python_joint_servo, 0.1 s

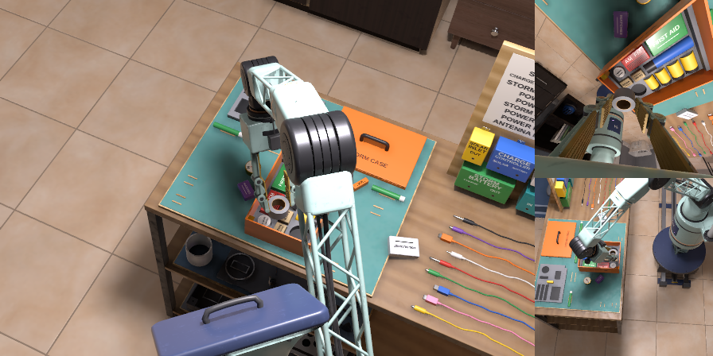R joints -24 40 89 -2 81 -5, 656 265 969, -43 -23 -87, 50 -87 -2, 55. Torso joints 20. Base. Camera -346 174 2612, 54 6 -84, 18 -98 4
arm.servo_j([-0.419, 0.690, 1.550, -0.037, 1.413, -0.091])
arm.gripper.move(0.055)
torso.move(0.020)
base.move(0.000, 0.000, 0.000)

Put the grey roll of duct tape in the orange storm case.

arm.servo_j([-0.388, 0.674, 1.613, -0.088, 1.375, -0.136])
arm.gripper.move(0.047)
